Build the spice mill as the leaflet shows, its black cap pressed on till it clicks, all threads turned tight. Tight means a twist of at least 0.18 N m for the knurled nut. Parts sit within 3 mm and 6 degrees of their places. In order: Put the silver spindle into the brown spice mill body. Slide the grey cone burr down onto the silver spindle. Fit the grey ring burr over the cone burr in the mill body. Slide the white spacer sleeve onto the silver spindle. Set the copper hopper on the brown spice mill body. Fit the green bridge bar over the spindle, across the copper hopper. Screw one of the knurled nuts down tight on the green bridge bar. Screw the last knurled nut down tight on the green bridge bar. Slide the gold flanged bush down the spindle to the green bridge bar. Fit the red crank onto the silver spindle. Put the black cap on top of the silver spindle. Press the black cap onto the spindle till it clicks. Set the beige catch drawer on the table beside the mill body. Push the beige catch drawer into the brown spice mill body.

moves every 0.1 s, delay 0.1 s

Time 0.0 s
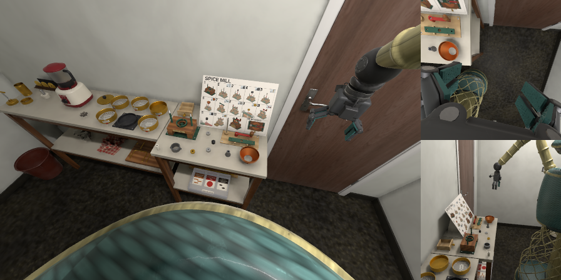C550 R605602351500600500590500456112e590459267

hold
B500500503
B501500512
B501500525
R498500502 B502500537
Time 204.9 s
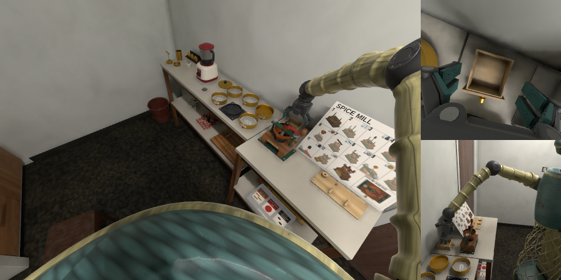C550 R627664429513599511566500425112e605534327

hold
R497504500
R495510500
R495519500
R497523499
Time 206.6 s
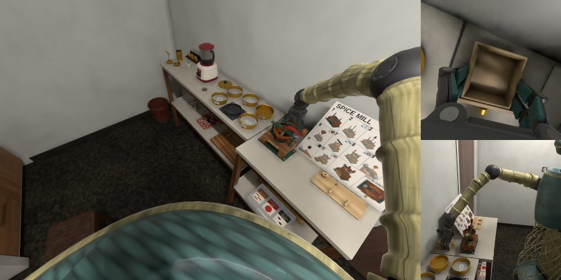C550 R626675429513598512566500424087e604541330

hold
hold
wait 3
R500494500
R500487500
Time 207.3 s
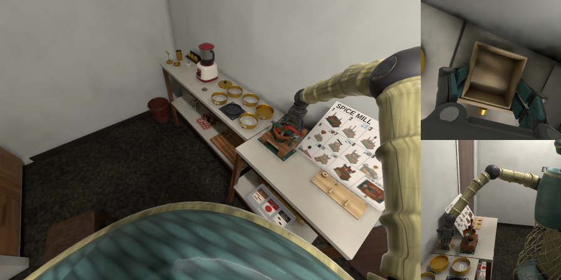C550 R625675429513598512566500424087e604541330

R500475500
R499464499500501500500
R498451499499502501500e502468488
R496444496e503463484
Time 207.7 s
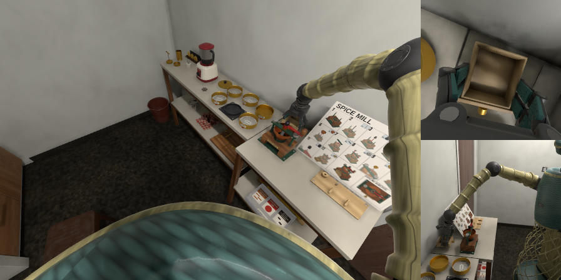C550 R625665429513598512565500424087e603534328

R491441492499502501500e498457482
R485442486499502502500
R477447479499503502500
R469453473498503502500
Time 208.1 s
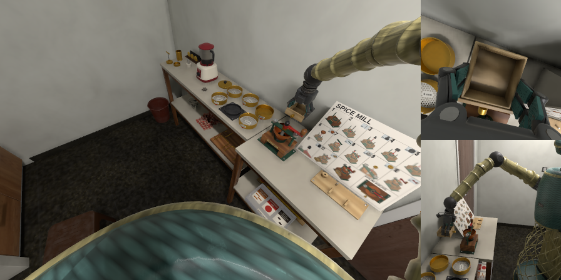C550 R622640425512599511563501422087e602515320

R462464467498503502500
R458473463498503502500
R455482460498503502500e479462477
R453489459498503502500e480467479
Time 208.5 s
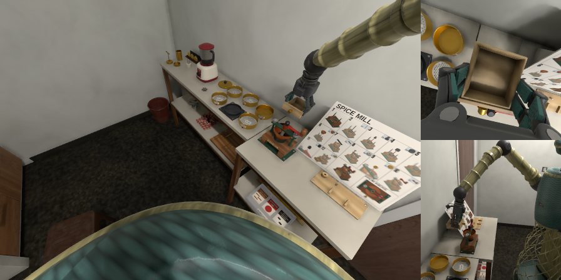C550 R607624412510599509559501419087e594494310

R453494458498502502500
R453497458498502502500
R454505459498503502500
R456514461498503502500
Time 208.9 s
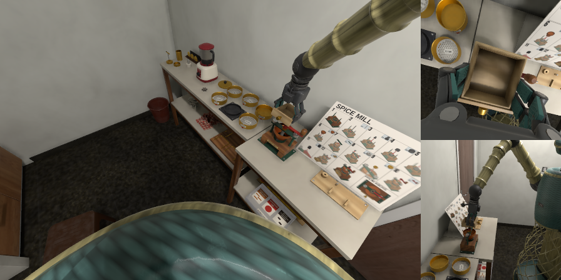C550 R587620393508599507556501417087e583480301

R464528468498503502500e482499503
R473541475498503502500
R483552485499502502500
R491558493499502502500
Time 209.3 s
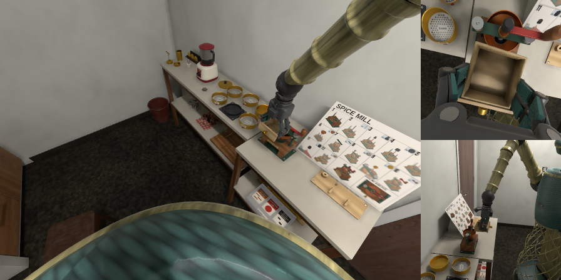C549 R571632379506600504552500415087e573479302

R496561497499502501500
R500558499499502501500
R500549500
R501539500e501529520
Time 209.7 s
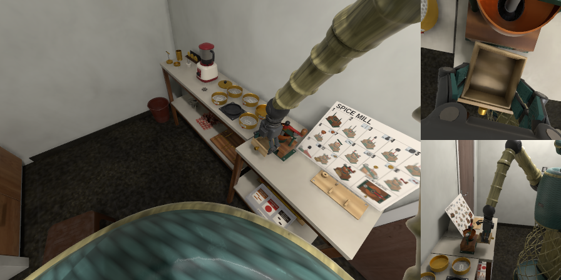C550 R569658377504600502550500413087e571495316

R500526500
R500515500
R500506499500501500500
R500501499
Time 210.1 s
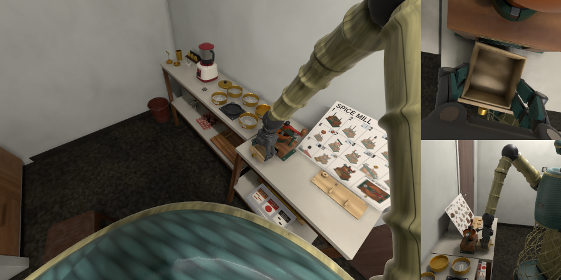C550 R569671377504600502550500413087e571504323

hold
hold
R499500500
hold
R500499500
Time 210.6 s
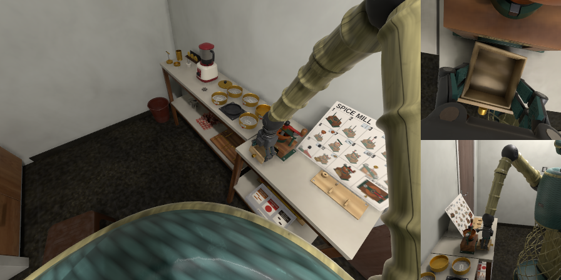C550 R569671377504600502549500413087e571504323

R502499501
R504499502501499500500
R504499503
R503499503
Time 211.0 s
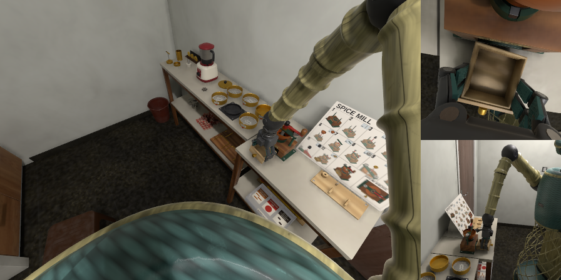C550 R570671378504600503549500413087e572504323

R502497502
R501495502
R500496503500500499500
R501498504
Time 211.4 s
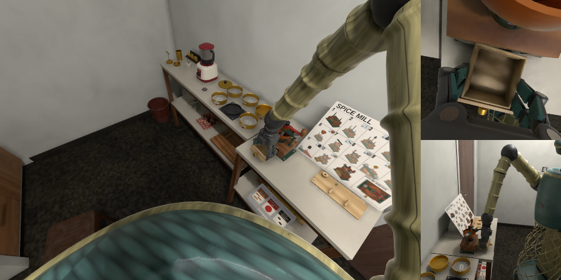C550 R571670379504600503550501413087e573504323

R502499504502499497500
R503501503503499496500
R503501503504498496500
R504502503503497496500
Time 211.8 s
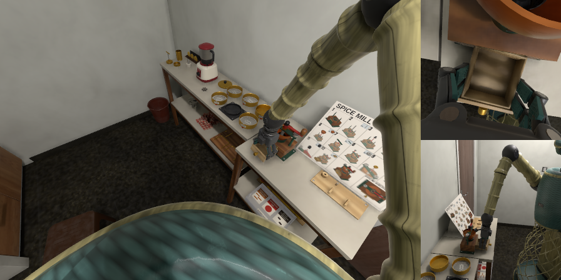C550 R572670380507600504550500413087e568505324

R505502503503497497500
R503501502502497498500
R501500502
hold
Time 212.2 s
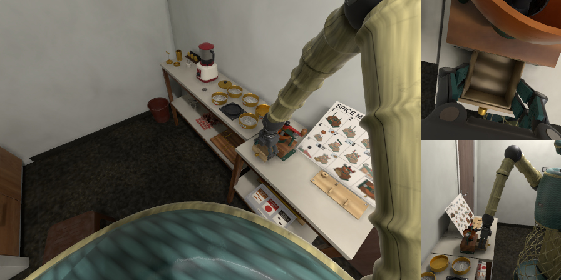C550 R573671380511599507553500415087e563505325

hold
R505501503502498498500
R509502505502496497500
R510501505501496498500
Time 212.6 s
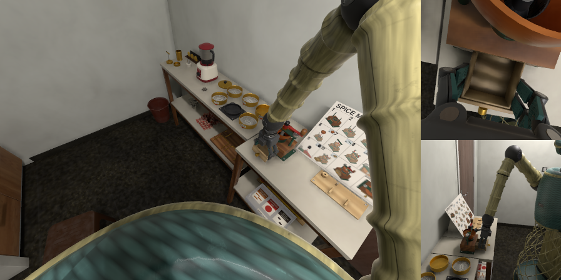C550 R574672381513599508554500416087e562505325

R509501504501496499525
R506501503
R502500501
hold
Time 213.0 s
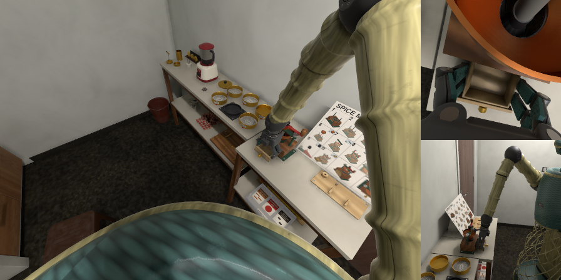C550 R578672382514598511558500419100e563506325

hold
Re507500499
Re514500499
Re518500498
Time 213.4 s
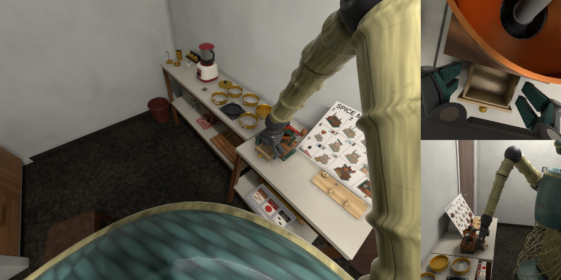C550 R578672383514598511558500419112e564506325

Re518501498
Re519501498
R499500500e521501498
Re523502497
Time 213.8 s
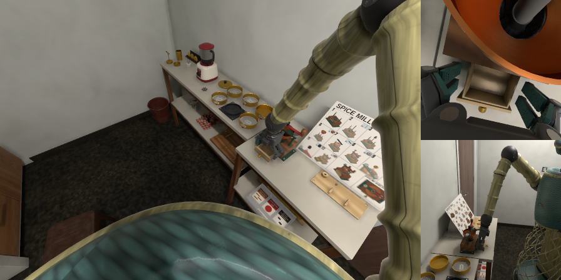C550 R578672383514598511558500419112e572506324

Re524503496
Re526504496
Re528505496
Re530507495
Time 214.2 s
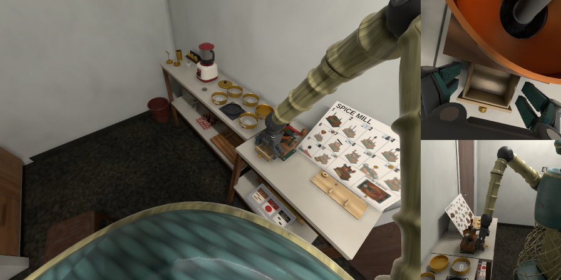C550 R578672383514598511558500419112e582508323

Re531508494
R499500499e531509494
R495500497e516505497
R491500494
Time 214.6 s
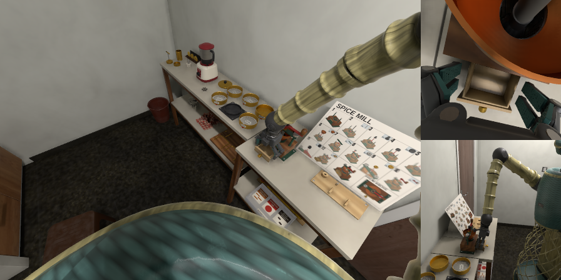C550 R578672382514598511558500419112e595511321

R482500488
R475501483
R473502482e479494504
R475503482e487497503
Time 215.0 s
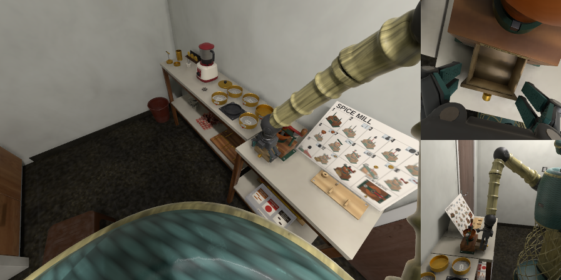C550 R571673378514598511558501419112e589509321

R482502487e488497502
R488501492e490498501
R494500496e496499500
R498500498
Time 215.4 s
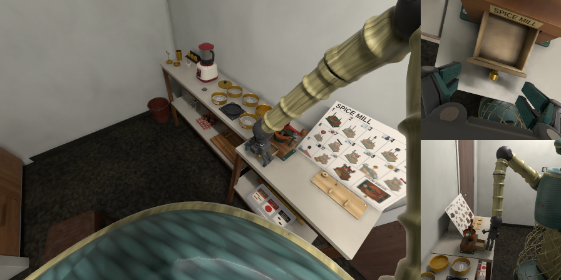C550 R563674372514598511558501419112e583507322

hold
R501501500499499500460
R500500500499499500460
R500500500500500500460
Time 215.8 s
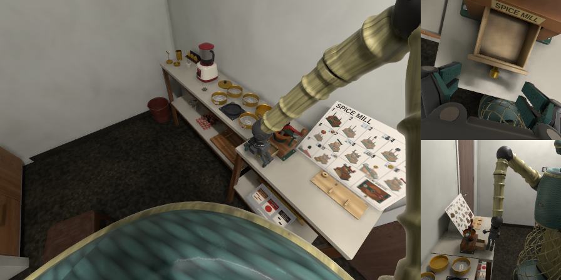C550 R563674372514598510559500419112e583507323

R500500500500500500460
R499500500500500500482
hold
R500499500
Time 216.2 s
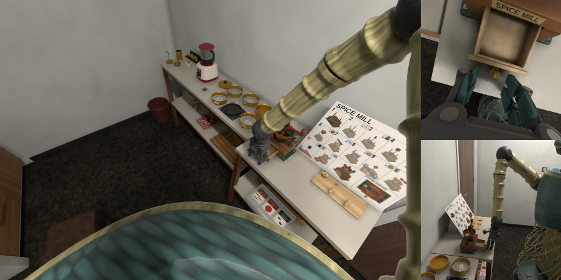C550 R563674372514598510558500419056e584508323

R503499502
R506500504
R508500505
R509500506
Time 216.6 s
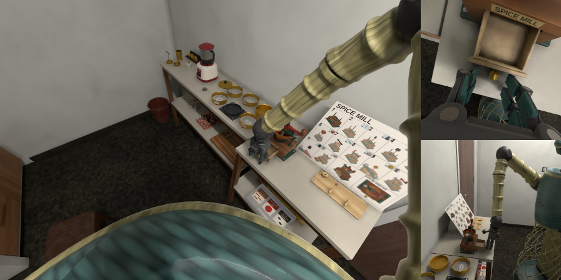C550 R564674373514598510559500419056e585508322

R512500509
R515500511
R517500512
R517500511
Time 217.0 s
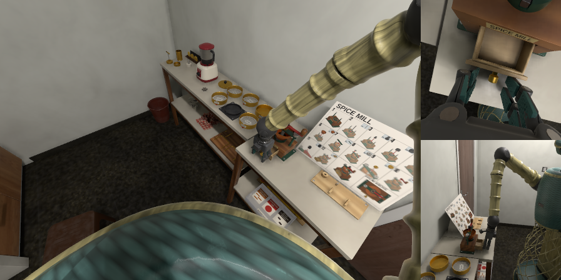C550 R569673376514598510558500419056e590510322

R515500511
R513500510e515506498
R510499508
R507500505
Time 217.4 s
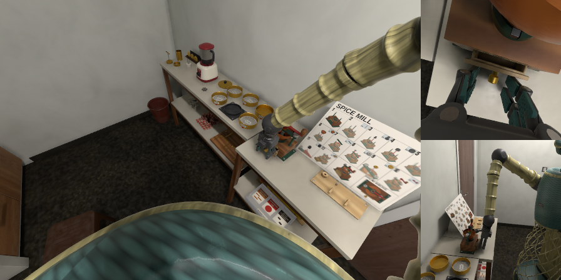C550 R576674381514598510559500419056e597513321

R504500503
R503499503
R502500502
hold
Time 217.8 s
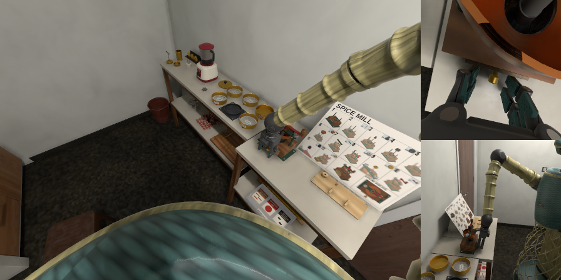C550 R578674382514598510558500419056e599514321

hold
R497498498
R492496493
R484491485e487486497
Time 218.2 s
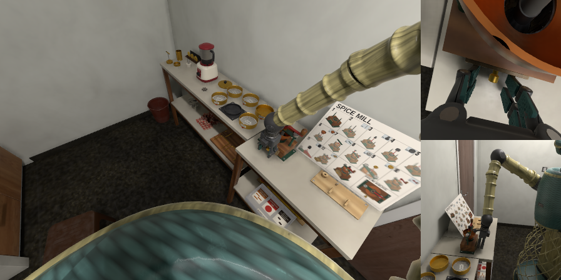C550 R577673382514598510558500419056e599513320

R481486477e485479493
R489478470e488470486
R500472464500500500540e496465478
R511468461500500501540
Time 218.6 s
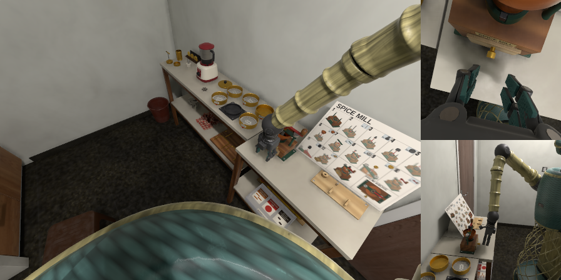C550 R572666371515598511559500419056e593504317

R519467459500500501540
R521466459499500500540e517464462
R520466460499500500517e520468460
R517471465e519473462
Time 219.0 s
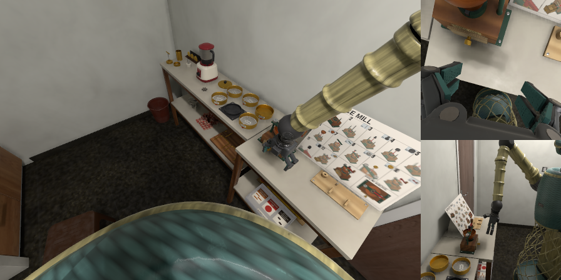C550 R580651354514598511559501419112e595487303

R515476471e516479467
R510484481e513487476
R506490489
R502496495
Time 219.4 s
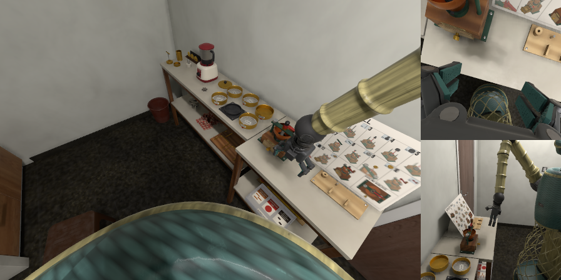C549 R585642343514598511559501419112e601477289

hold
R500500500
hold
hold
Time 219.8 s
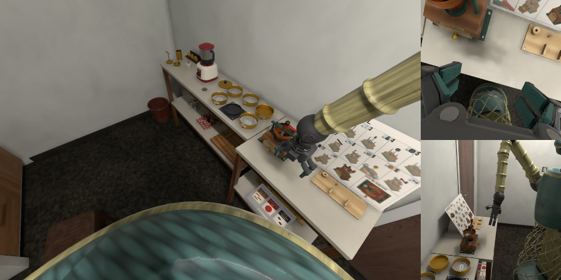C550 R586641342514598511559500419112e603476287

hold
hold
hold
hold
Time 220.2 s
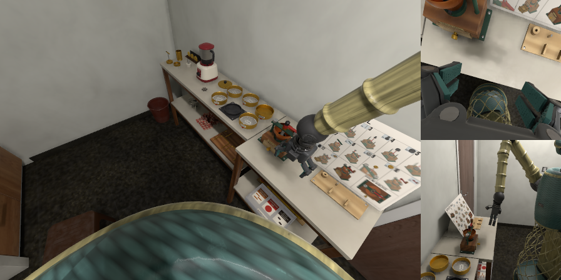C550 R586641342514598510559500419112e603477287

done
